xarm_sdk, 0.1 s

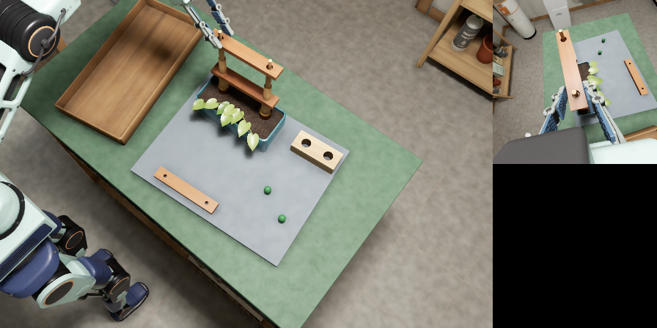R 699 -120 350, 5 -61 -79, -100 -9 1, 35. Base. Camera 181 -638 1276, 29 24 -93, 64 -76 0
arm.set_servo_cartesian([699.1, -119.6, 350.3, 179.4, -38.0, -84.7])
arm.set_gripper_position(216)
base.move(0.0, 0.0, 0.0)

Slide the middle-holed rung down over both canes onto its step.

arm.set_servo_cartesian([699.2, -119.8, 347.9, 179.4, -38.0, -84.6])
arm.set_gripper_position(3)
